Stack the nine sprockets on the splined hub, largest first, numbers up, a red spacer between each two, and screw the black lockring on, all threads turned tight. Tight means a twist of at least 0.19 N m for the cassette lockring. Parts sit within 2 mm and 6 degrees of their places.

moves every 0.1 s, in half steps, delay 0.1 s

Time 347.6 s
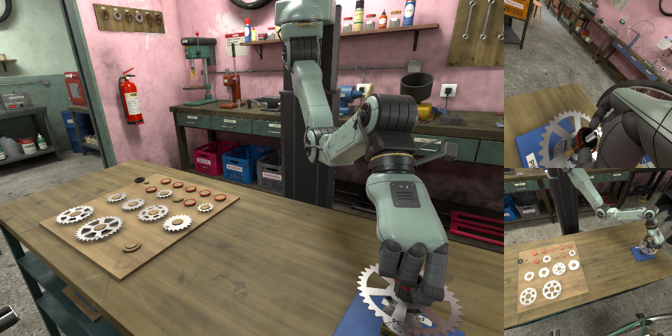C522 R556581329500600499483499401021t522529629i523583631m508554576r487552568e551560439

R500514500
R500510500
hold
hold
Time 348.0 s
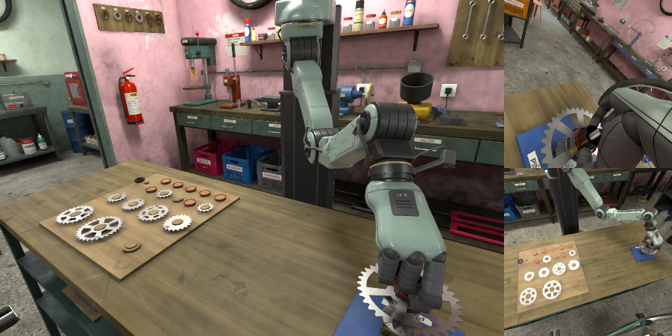C522 R556585329500600499483499401021t522529629i523583631m508554576r487552568e551561439

hold
Rt500502499i500496499
Rt500501500i500499500
Rt500499500i500501500
hold
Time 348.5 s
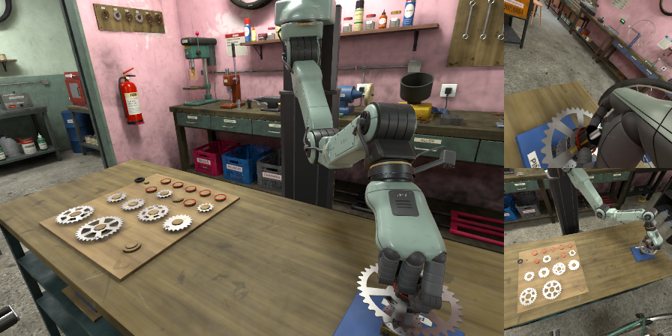C522 R556585329500600499483499401021t522529629i523583631m508554576r487552568e551561439

Rt500498500i500502500
Rt500497500i500503500m500499505r500498504
Rt500498500m500498509r500499506
Rm500498509r500499506
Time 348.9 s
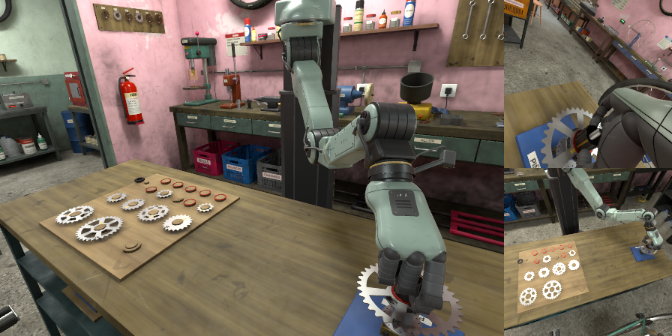C522 R556585329500600499483499401024t522526629i523586631m508553579r487551570e551561439

R500492500m500500507r500499506
R500480500m500500505r500498505
R498460501r500498504
R497438502m500500502
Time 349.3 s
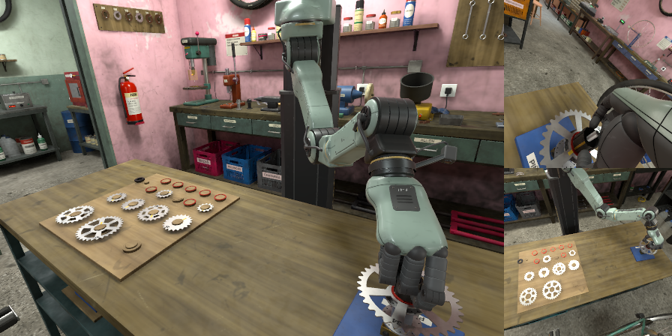C522 R556582329500600498483499401025t522526629i523586631m508552588r487549578e551561439

R474440515r500500501
R436464534
R405490549
R394506554
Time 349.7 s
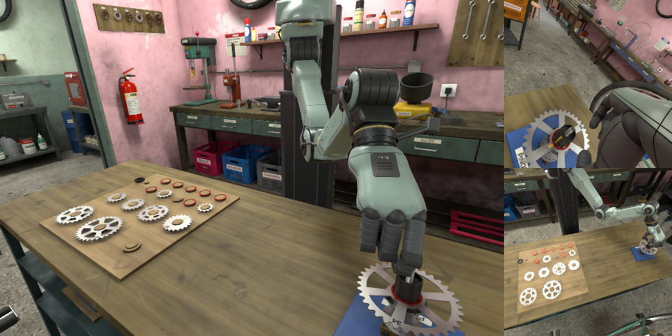C522 R546571334500600498483498401025t522526629i523586631m508552589r487548579e548559438

R393516557
R395520555
R395518553
R394518554
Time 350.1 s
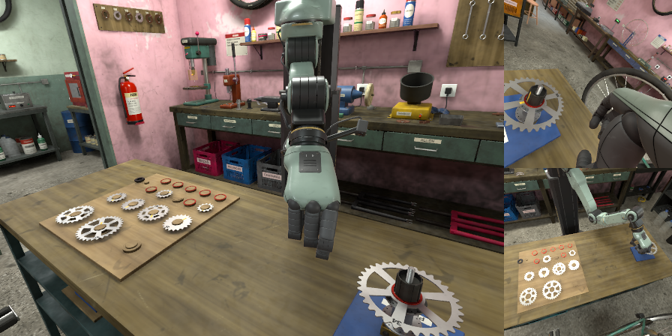C522 R523574346501600498483498401025t522526629i523586631m508552589r487549579e536567445

R395518555
R397518554
R397516554
R397518554501498502500
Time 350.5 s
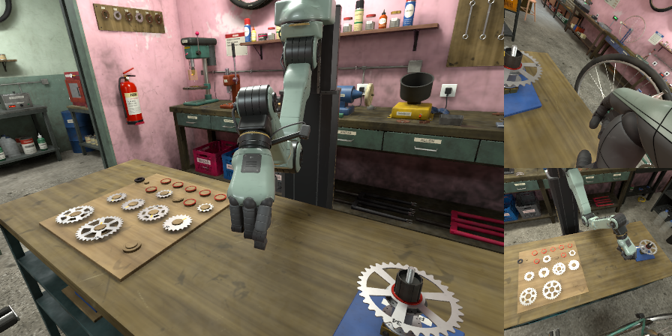C522 R500578358501600498483498401025t522526629i523586631m508552589r487549579e524573453

R397518554
R397518554
R397516554
R395516553
